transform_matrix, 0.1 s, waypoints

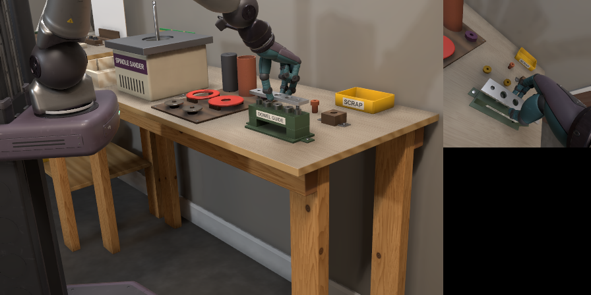R 537 73 94, 0 0 -100, 80 60 0, 29, tips 15 25 124, 24 68 126, 6 69 125, -10 43 56, -22 42 51. Base. Camera 411 -1158 421, -1 94 -34, 100 -1 -6
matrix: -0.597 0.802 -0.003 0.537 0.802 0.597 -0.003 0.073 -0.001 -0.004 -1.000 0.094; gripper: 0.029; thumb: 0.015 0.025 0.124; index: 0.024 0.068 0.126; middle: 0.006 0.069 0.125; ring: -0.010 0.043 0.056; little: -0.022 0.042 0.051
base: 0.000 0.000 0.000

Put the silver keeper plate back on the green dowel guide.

matrix: -0.597 0.802 -0.002 0.536 0.802 0.597 -0.003 0.073 -0.001 -0.003 -1.000 0.092; gripper: 0.014; thumb: 0.016 0.040 0.120; index: 0.023 0.060 0.123; middle: 0.006 0.062 0.123; little: -0.021 0.041 0.051
